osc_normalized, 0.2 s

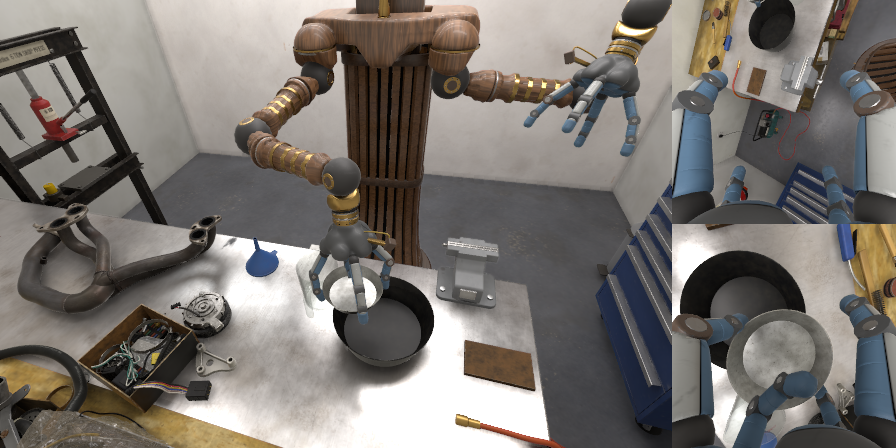R 844 69 197, 26 12 -96, 43 -90 1, 135, tips 0 -78 179, 109 0 179, 0 77 180, 26 0 113. L 460 546 448, 42 -29 -86, -52 -85 3, 195, tips 0 110 179, 110 0 179, 0 -110 179, -110 0 179. Camera 1365 212 856, -73 -24 -64, -26 96 -7

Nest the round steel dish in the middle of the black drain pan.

[-0.097, 0.245, -0.061, 0.002, 0.000, 0.019, -0.23, 0.000, 0.000, 0.000, 0.000, 0.000, 0.000, 0.000, 0.000, 0.000, 0.000, 0.000, 0.000, -0.002, 0.002, 0.000, 0.000, 0.000, 0.000, -1.00, 0.000, 0.000, 0.000, 0.000, 0.000, 0.000, 0.000, 0.000, 0.000, 0.000, 0.000, 0.000]
